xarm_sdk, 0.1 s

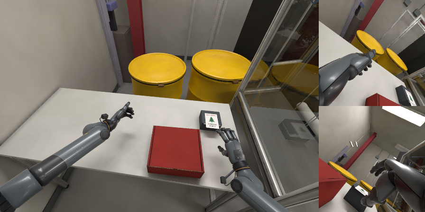R 539 -252 137, 81 21 -54, 53 14 84, 76, tips 17 0 123, 28 92 125, 6 95 124, -17 94 121. L 604 200 179, 30 -91 -30, -92 -36 18, 0, tips 67 -95 79, 27 -81 104, 6 -85 111, -16 -78 105. Base. Head 7 46. Camera 130 9 769, 69 8 -72, 12 -99 0
right.set_servo_cartesian([539.1, -252.2, 137.4, 123.0, 0.0, 104.8])
right.set_gripper_position(676)
right.move_thumb(16.8, 0.2, 123.5)
right.move_index(27.7, 91.7, 124.6)
right.move_middle(5.6, 94.5, 124.3)
right.move_ring(-16.8, 94.0, 121.1)
left.set_servo_cartesian([604.1, 200.3, 178.6, 148.9, -69.8, -39.0])
left.set_gripper_position(0)
left.move_thumb(66.5, -94.9, 79.4)
left.move_index(27.3, -81.2, 104.5)
left.move_middle(5.6, -85.2, 111.0)
left.move_ring(-15.7, -78.3, 105.2)
base.move(0.0, 0.0, 0.0)
head.move(6.8, 45.8)

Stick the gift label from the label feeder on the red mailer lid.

right.set_servo_cartesian([553.5, -258.3, 121.1, 123.0, 0.5, 103.2])
right.set_gripper_position(597)
right.move_thumb(16.7, 6.1, 123.4)
right.move_index(27.2, 86.8, 124.6)
right.move_middle(5.6, 89.5, 124.3)
right.move_ring(-16.8, 89.0, 121.1)
left.set_servo_cartesian([604.0, 200.4, 178.7, 148.5, -69.8, -38.7])
left.move_thumb(65.7, -95.0, 79.3)
left.move_index(27.3, -81.2, 105.0)
left.move_middle(5.6, -85.2, 110.9)
left.move_ring(-15.5, -77.7, 105.3)
